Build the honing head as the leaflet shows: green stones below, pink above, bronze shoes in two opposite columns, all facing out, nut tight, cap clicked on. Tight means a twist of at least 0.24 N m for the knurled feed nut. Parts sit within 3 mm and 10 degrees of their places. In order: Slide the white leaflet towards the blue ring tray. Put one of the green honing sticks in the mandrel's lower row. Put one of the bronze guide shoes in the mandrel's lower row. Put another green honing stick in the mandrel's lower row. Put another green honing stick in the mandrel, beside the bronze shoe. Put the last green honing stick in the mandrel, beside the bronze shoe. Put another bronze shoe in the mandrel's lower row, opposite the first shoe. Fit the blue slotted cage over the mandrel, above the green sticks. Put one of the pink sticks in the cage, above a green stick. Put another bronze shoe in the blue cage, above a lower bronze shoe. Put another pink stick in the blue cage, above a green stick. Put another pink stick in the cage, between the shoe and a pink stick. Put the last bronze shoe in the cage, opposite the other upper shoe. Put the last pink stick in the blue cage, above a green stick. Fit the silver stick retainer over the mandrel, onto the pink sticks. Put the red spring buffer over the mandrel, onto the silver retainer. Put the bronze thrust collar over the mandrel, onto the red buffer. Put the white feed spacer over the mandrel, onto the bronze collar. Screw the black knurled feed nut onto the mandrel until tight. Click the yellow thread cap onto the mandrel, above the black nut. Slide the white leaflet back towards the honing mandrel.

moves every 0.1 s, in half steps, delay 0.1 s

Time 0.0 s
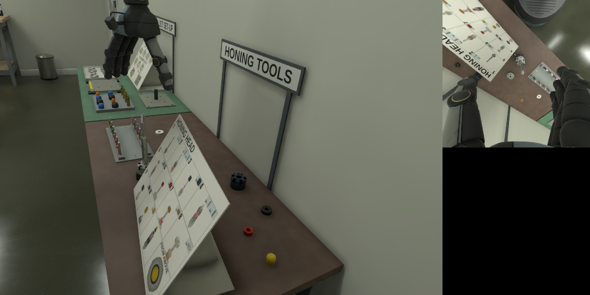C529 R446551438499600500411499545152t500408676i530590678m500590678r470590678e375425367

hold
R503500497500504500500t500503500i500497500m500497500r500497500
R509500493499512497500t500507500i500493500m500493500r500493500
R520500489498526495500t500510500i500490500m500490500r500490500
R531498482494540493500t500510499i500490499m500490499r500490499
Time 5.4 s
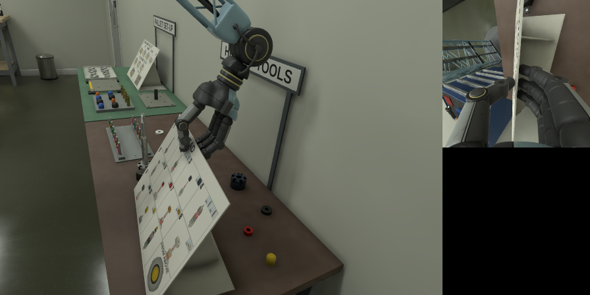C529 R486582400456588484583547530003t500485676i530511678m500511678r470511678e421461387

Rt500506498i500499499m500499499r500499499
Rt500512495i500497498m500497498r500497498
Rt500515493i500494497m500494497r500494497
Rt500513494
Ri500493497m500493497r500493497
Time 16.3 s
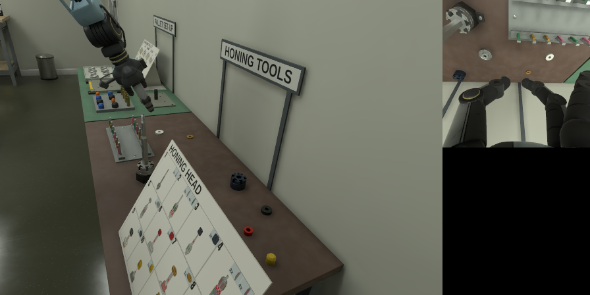C529 R437591486537589526453494588022t500476676i530622659m500521678r470625657e370444403

R500542500e499542502
R500538500e501540498
R499540502e500540500
R500540500e500540500
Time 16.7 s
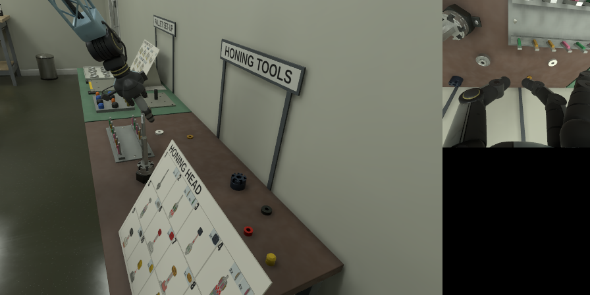C529 R437601486537589526453494588022t500476676i530622659m500521678r470625657e370453404

R500538500e499540497
R500540500e499542497
R500542500e500542500
R500542500e500540500
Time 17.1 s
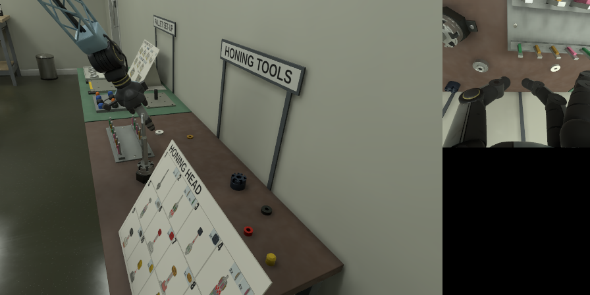C529 R437610486537589526453494588022t500476676i530622659m500521678r470625657e370462404

R500532500e500536494
R500518500e500528489
R500506500e499512493
Re501502498
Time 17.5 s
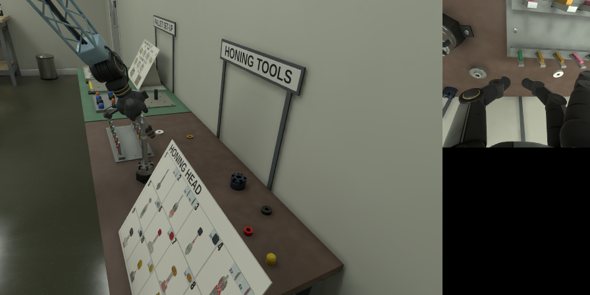C529 R437617486537589526453494588022t500476676i530622659m500521678r470625657e370470403

hold
R501502498
hold
R498502499
R491508501
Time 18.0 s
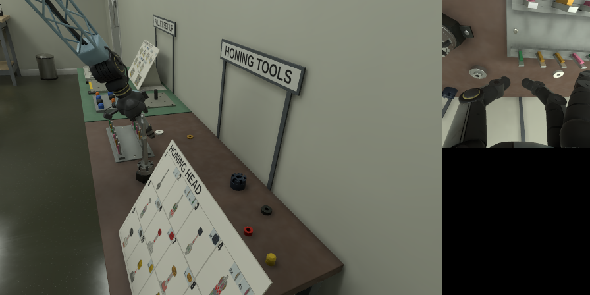C529 R437617486537589526453494588022t500476676i530622659m500522678r470625657e370470402

R482518501
R477528504
R477532504
R484528502501500498500
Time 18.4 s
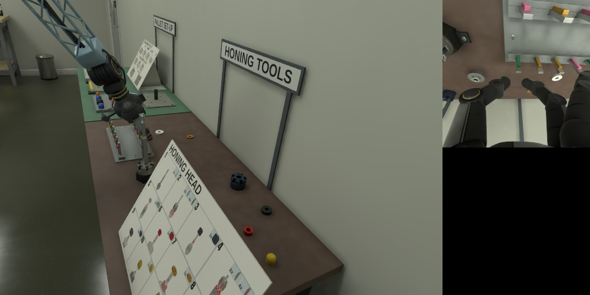C529 R435620486537589526453494588022t500476676i530622659m500522678r470625657e368471406

R493522501t500502500i500502498m500498500
R498520499t500504500m500496500
R503518499
R500512500t500504500m500496500
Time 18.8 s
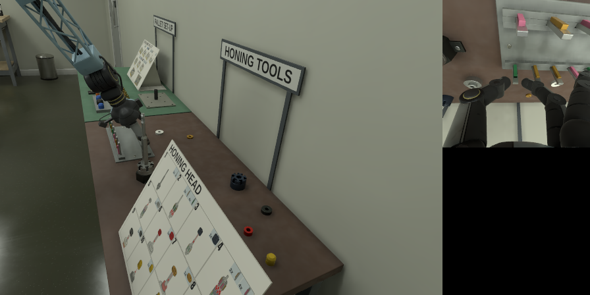C529 R432626487538589526453494588020t500477676i530622660m500520678r470625657e364473411

Rt500504500m500496500
R500502500t500504500m500496500
Rt500504500m500496500
Rt500501500m500496500
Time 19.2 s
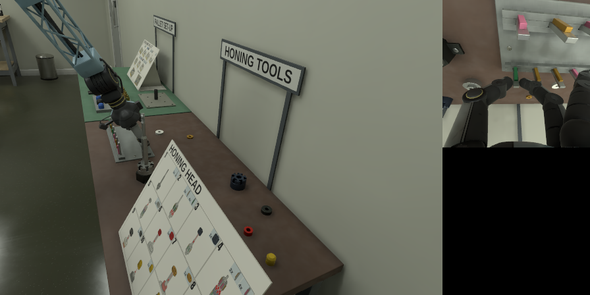C529 R432628487538589526453494588011t500481676i530621660m500516678r470625657e364474413

Rt500502499m500495498r500499501
R500496500t500507497i500499501m500489495r500493506
R500486500t500511495i500495504m500484492
R499474497i500492506m500485493r500492506
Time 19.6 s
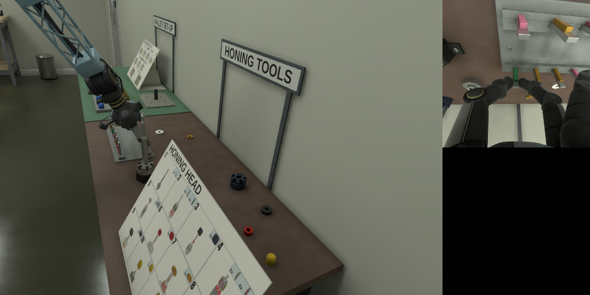C529 R432627487538589526453494588008t500482676i530621660m500514678r470623658e364474412

R499462497t500511496i500491507m500485494r500492506
R498460488499504502500i500492506r500492506
R498468469499512502500i500492505r500492505
R499476444499520502500i500496502m500484493r500492505
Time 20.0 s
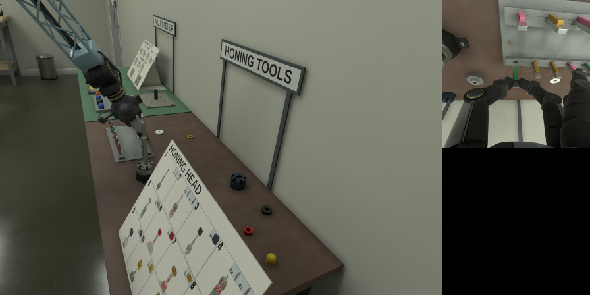C529 R432620486538589525454494589007t500483675i530612667m500513677r470613666e365470406

R497482417499530502500i500498501r500492505
R499480396501538503500i500495503r500492505
R504472389499542502500i500493504r500492505
R509468393498540504500i500494503r500493504
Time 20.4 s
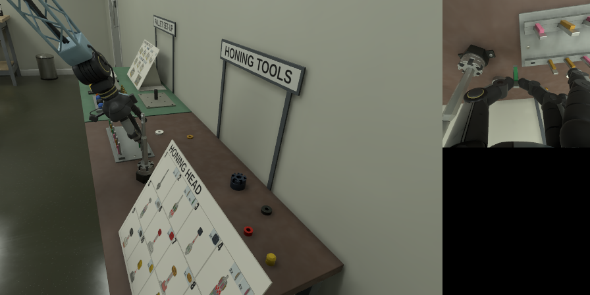C529 R432616469541590518473493596006t500484675i530607671m500513677r470604672e358465399

R515474411498532504500
R520486435497524501500i500497501r500498501
R517502464497514501500i500496502r500499500
R512510486
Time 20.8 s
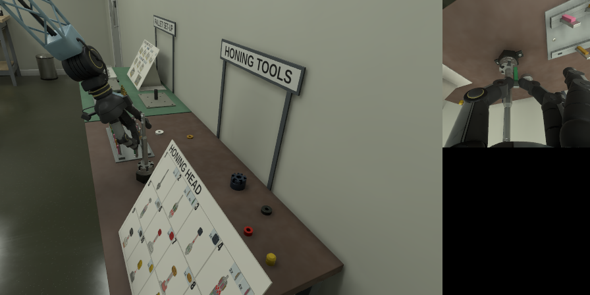C529 R434610449542590508497493600006t500484675i530600674m500513677r470597676e354460389

R509508495i500496502r500499500
R503502499r500498501
hold
hold
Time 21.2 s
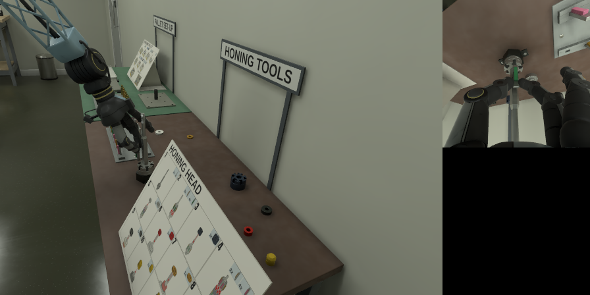C529 R436612447542591506500493600006t500484675i530595676m500513677r470596676e355460390

hold
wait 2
R499506497500502500500
R500512496500504500500
R505514498
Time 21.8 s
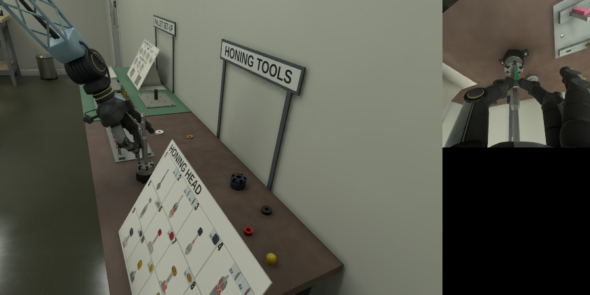C529 R436613447542591506501494600006t500484675i530595676m500513677r470595677e355461390

R509514499
R504512500
R500510500502500501500
R497506501
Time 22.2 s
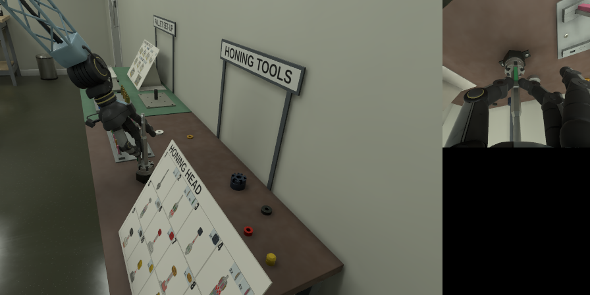C529 R437616447542591505502494600006t500484675i530595676m500513677r470595677e356462393

R498504499
hold
hold
hold
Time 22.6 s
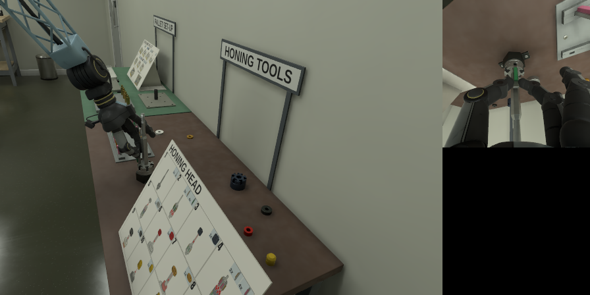C529 R437616447542591506502493600006t500484675i530595676m500513677r470595677e356462394

R500506500
R500514500t500508497m500488495
R500518500t500503499m500496498
R500514500t500499500m500501500
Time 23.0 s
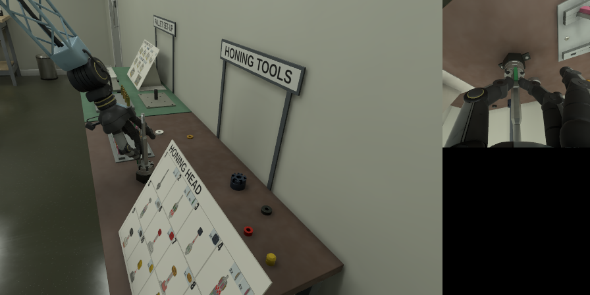C529 R437618447542591506502493600007t500483675i530595676m500513677r470595677e357463395

R500506500
Rt500499500
Rt500499500m500500499
Rt500497500m500502500
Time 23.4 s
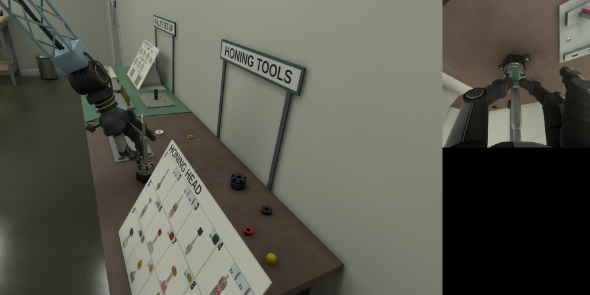C529 R437620447542591506502493600010t500482675i530595676m500515678r470595677e357464397

Rt500493500i500510495m500507500r500510495
Ri500517491r500517491
Rt500496500i500522486r500522486
R500498500i500518487r500519487
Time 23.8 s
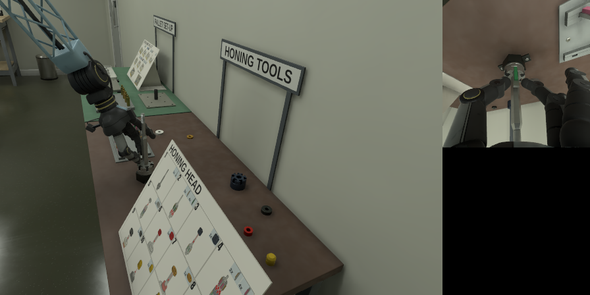C529 R437620447542591506502493600020t500477676i530603673m500520678r470603673e357464397

R498488499
R495476502i500508493r500508493
R486468514500496500500i500505496
R478468532500492500500r500503497
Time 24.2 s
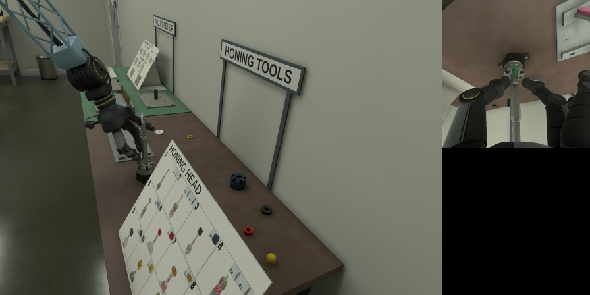C529 R436616447542591506501493600023t500476676i530622659m500522678r470622659e356463395

R477482557498484499500
R480498585499476497500
R484514608499470497500
R483520621501466498500
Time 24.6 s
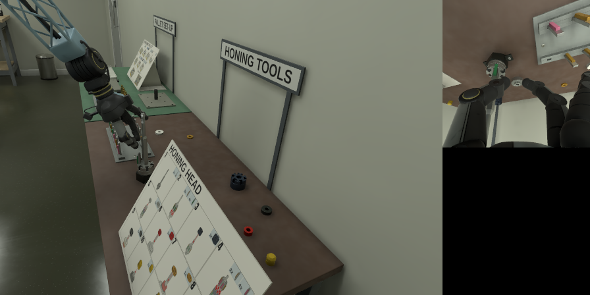C529 R431614462542590511487494599023t500476676i530624657m500522678r470624657e355462395

R485520621501466498500
R485520615502468496500
R487520601503470497500
R488522582503476499500
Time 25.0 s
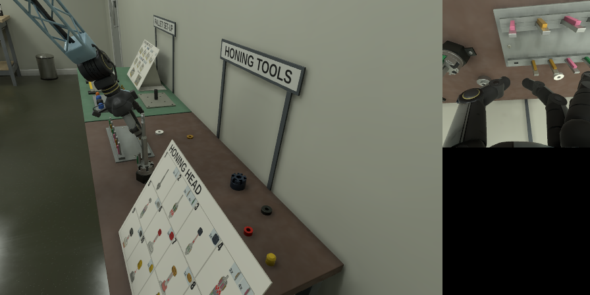C529 R428618488539590520463495593023t500476676i530624657m500522678r470624657e360469407

R494520552503484499500
R498520527503490499500
R500510511
R501504503
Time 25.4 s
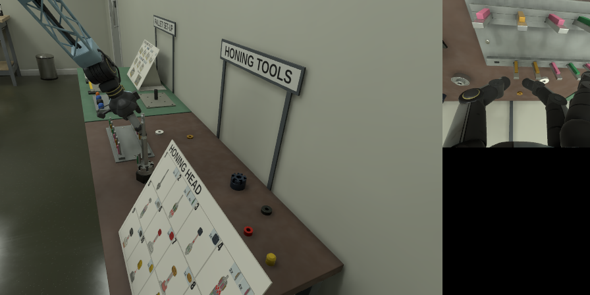C529 R426622498538589525453495588023t500476676i530624657m500522678r470624657e363474413

hold
hold
hold
R501508498
R501516498t500501500m500499500
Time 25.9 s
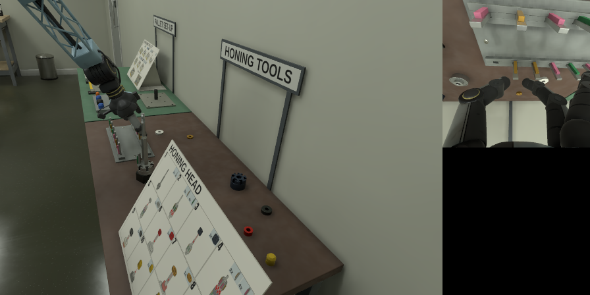C529 R427623498537589526453494588023t500476676i530624657m500522678r470624657e363475414

R500520500t500504500m500496500
R500516500
R500512500t500504500m500496500
R500508500t500504500m500496500
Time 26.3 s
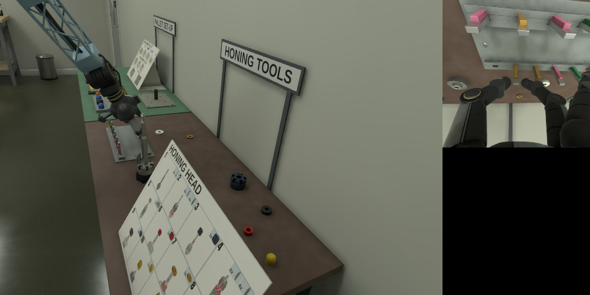C529 R427626498537589526453494588018t500478676i530624657m500520678r470624657e362476416

Rt500504500m500496500
Rt500504500m500496500
Rt500504500m500496500
Rt500499500m500499500
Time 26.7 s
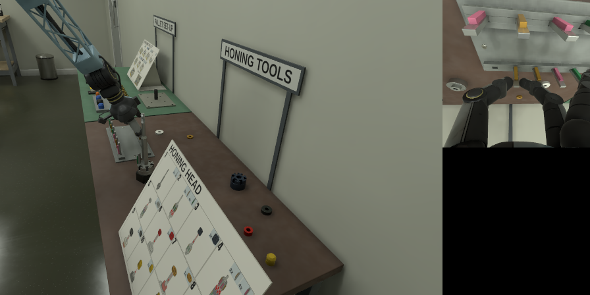C529 R427627498538589526453494588010t500482676i530624657m500516678r470624657e362477417

R500498500t500503498i500499501m500493497r500498502
R500490500t500508497i500495504m500487494r500493506
R500478500t500511496i500492506m500483493
R501468498i500493506m500485494r500492506
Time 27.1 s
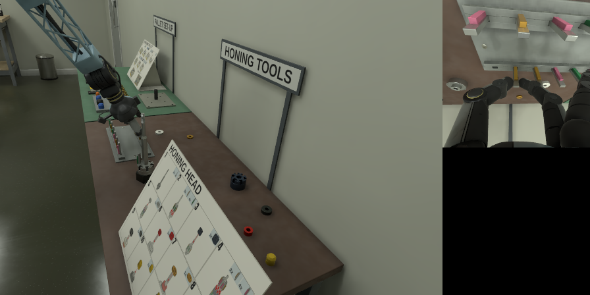C529 R427627498537589526453494588009t500482675i530624658m500514678r470624658e362477417

R502464496499504502500t500510496i500492506m500485494r500492506
R507468492498516504500i500492506r500492506
R515476485498534506500i500492506r500492505e509494489
R524482473498552510500i500492505r500492505e507500499
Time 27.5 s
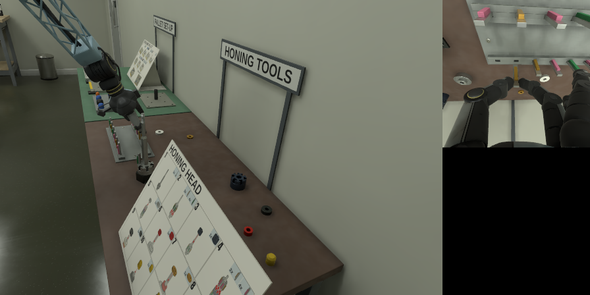C529 R427620497538589524456494590007t500484675i530615665m500513677r470614666e363473412

R531484465497566512500i500493505r500492505e506506507
R534486460498574514500i500496502r500492505e511510511
R537488457500580515500t500510496i500497502r500492504
R538490455503580514500i500501499
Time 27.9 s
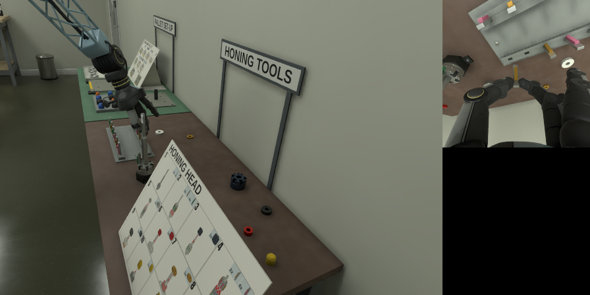C529 R433616490536593505504493600007t500484675i530606671m500513677r470603672e365474412

R538492455504580512500
R535492456506580511500r500496501
R536492454507580509500
R536492454508580507500
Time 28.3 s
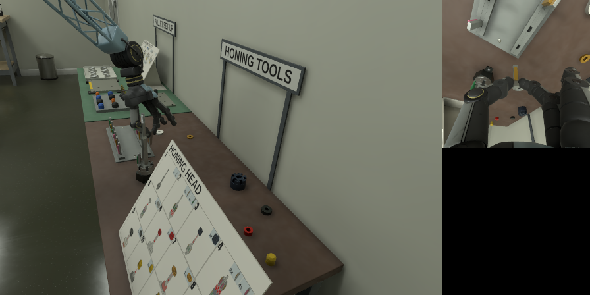C529 R441614480525596489561493579007t500484675i530602674m500513677r470597675e369477414

R534492453509580506500
R534492453509580504500
R532492453509580504500
R530492454507580503500
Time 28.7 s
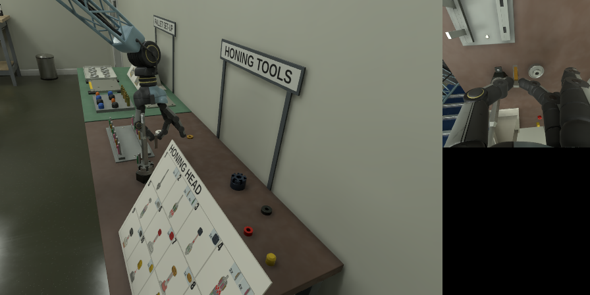C529 R448613470512598484596493528007t500484675i530602674m500513677r470594676e372478414

R528492453504580500500
R525492454503580499500
R522494457503580499500
R517494457500580500500
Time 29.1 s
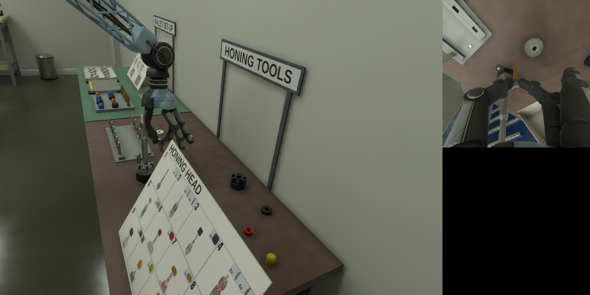C529 R454611460501599485594494467007t500484675i530602674m500513677r470594676e375479414

R514494460497580501500
R510494465497580503500
R505494465496580505500
R501494466497580507500
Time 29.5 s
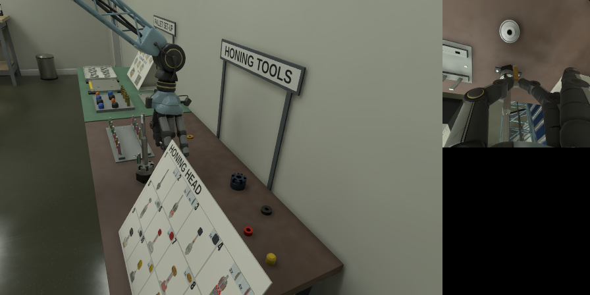C529 R457610451491599486558494419007t500484675i530602674m500513677r470594676e376480415

R498496469496580509500
R494498472497578512500
R488498476501578513500
R484498476503578514500
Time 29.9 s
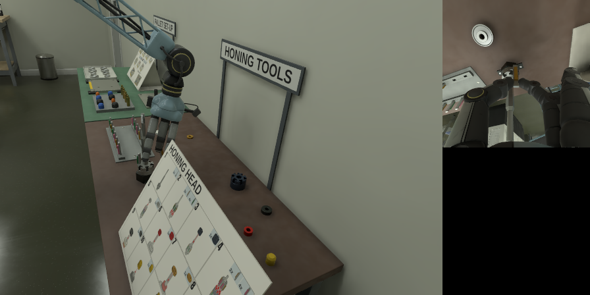C529 R456609445478597493501493400007t500484675i530602674m500513677r470594676e379482415

R481498477507578516500
R480500481509580515500
R475502481509578515500
R474506485510568513500
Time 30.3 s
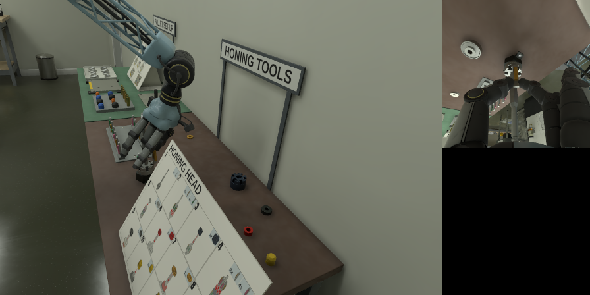C529 R453608441469595510451493413007t500484675i530602674m500513677r470594676e380479411

R475510492511556509500
R482512497509538506500
R487512499506520502500
R495508502502508501500
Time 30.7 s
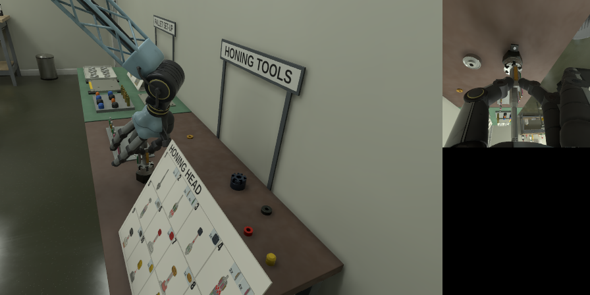C529 R447610439472590533415493447007t500484675i530602674m500513677r470594676e378475405

hold
hold
hold
hold
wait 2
